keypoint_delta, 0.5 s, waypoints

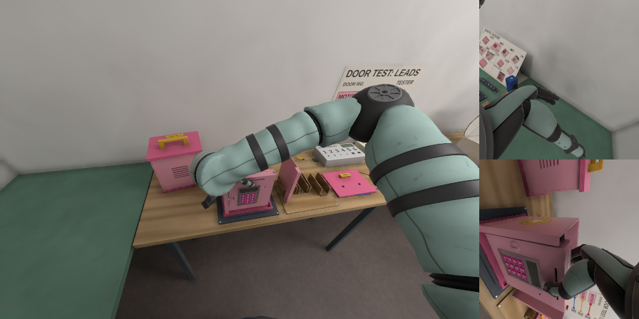R 45 364 322, 67 74 11, -23 6 97, 25, tips 15 20 105, 20 58 105, 6 57 105. L -482 119 111, -59 50 64, 55 -33 77, 81, tips 13 10 103, 18 -89 104, 3 -89 105. Base. Head -10 32. Camera 529, 2 66 75, 100 -3 0

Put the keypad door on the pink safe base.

R500504500496501514503499485t501519495i499490497m499491497 L500500500 B500500500
